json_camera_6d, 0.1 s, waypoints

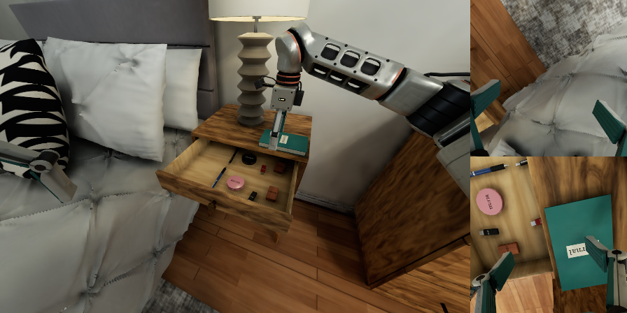R 146 -67 558, 0 78 63, 39 -58 72, 115. L -305 74 201, 0 78 62, -92 24 -30, 144. Camera 452, 0 -78 -62
{"right": {"position": [0.146, -0.067, 0.558], "rotation": [-0.922, -0.244, 0.300, 0.387, -0.579, 0.717], "gripper": 0.115}, "left": {"position": [-0.305, 0.074, 0.201], "rotation": [0.382, 0.576, -0.723, -0.924, 0.238, -0.299], "gripper": 0.144}}

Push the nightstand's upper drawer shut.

{"right": {"position": [0.026, 0.023, 0.477], "rotation": [-0.922, -0.242, 0.302, 0.387, -0.574, 0.722], "gripper": 0.001}, "left": {"position": [-0.305, 0.074, 0.202], "rotation": [0.382, 0.577, -0.722, -0.924, 0.239, -0.298], "gripper": 0.144}}
